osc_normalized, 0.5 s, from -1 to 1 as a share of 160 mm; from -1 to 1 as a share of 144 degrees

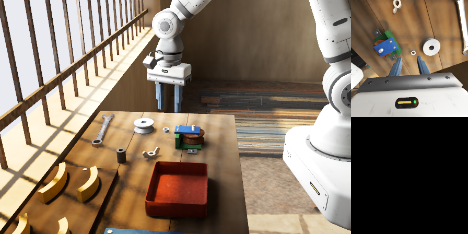R 489 -141 85, 1 0 -100, 85 -52 1, 41. Camera 551 766 456, -8 -91 -41, -100 9 -1

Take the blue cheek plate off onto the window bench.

[-0.198, 0.286, 0.008, 0.001, 0.000, -0.353, 0.11]
